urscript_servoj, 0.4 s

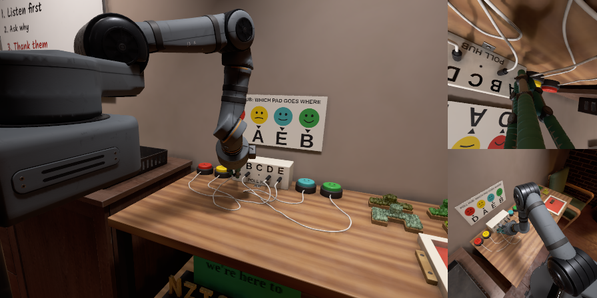R joints -15 40 70 119 123 64 -87, 679 -13 54, 72 23 -66, -70 25 -67, 15. Torso joints 840. Base. Camera -139 -351 356, 88 41 -24, 43 -90 2
servoj([-0.2573, 0.7036, 1.2151, 2.0692, 2.1514, 1.1240, -1.5221])
rq_move(226)
set_torso([0.840])
set_base([0.000, 0.000, 0.0000])

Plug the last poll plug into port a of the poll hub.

servoj([-0.2528, 0.6797, 1.2167, 2.0332, 2.1636, 1.0938, -1.4834])
rq_move(255)
